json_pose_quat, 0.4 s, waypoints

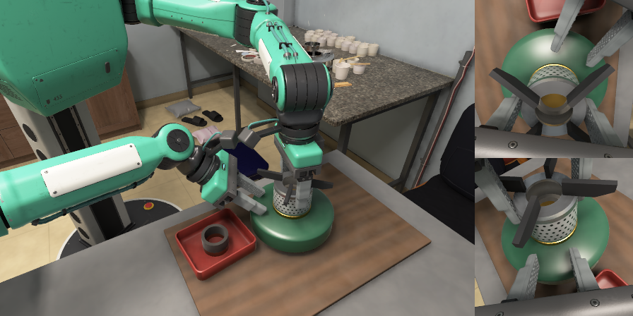R 654 -16 79, 64 40 -66, 54 -84 0, 40. L 712 18 113, 1 0 -100, -71 71 0, 74. Base. Camera 874 -398 518, -46 66 -60, 84 54 -4
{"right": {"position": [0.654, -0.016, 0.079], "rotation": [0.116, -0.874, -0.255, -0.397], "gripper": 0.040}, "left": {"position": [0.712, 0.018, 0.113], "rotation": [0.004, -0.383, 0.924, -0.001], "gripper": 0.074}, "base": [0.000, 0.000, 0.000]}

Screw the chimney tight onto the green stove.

{"right": {"position": [0.653, -0.018, 0.062], "rotation": [0.109, -0.882, -0.255, -0.381]}, "left": {"position": [0.712, 0.020, 0.111], "rotation": [0.006, -0.321, 0.947, 0.003], "gripper": 0.060}}
